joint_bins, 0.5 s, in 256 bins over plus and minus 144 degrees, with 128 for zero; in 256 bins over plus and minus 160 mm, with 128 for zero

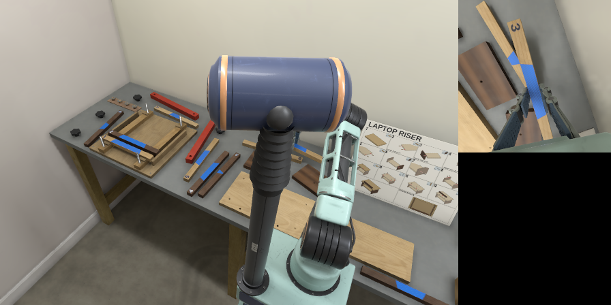R joints -9 61 31 60 -30 67 -42, 626 258 84, 0 -1 -100, 99 -17 1, 25. Torso joints 402. Base. Camera -430 30 991, 64 34 -68, 48 -87 2

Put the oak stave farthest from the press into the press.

122 124 130 135 127 126 136 28 127 128 128 128
